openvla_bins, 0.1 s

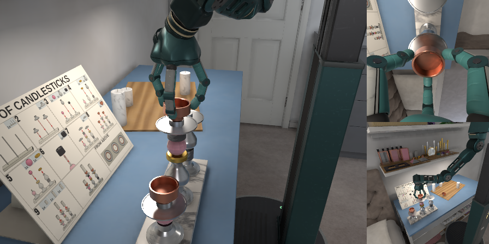R -15 -36 643, -1 89 45, 75 30 -59, 56, tips 0 -36 152, 32 18 152, -31 18 152. Base. Camera 1285, 1 -89 -45

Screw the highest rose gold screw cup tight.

128 128 128 127 92 110 101 128 127 128 128 128 128 128 128 128 128 128 128
